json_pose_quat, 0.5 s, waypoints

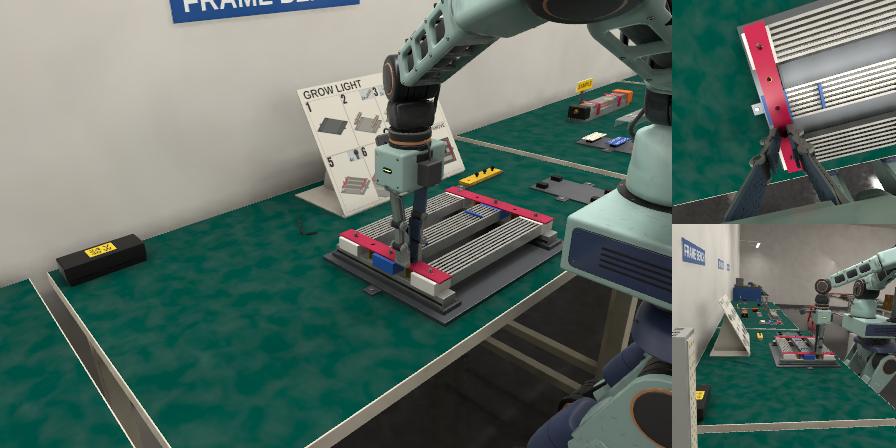R 330 211 878, -1 1 -100, -1 -100 -1, 17. Base. Camera -203 784 1302, 71 -56 -43, -64 -77 -5
{"arm": {"position": [0.330, 0.211, 0.878], "rotation": [0.004, -1.000, 0.003, 0.004], "gripper": 0.017}, "base": [0.000, 0.000, 0.000]}

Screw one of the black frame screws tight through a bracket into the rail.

{"arm": {"position": [0.331, 0.210, 0.880], "rotation": [0.008, -0.927, -0.375, 0.002], "gripper": 0.018}}
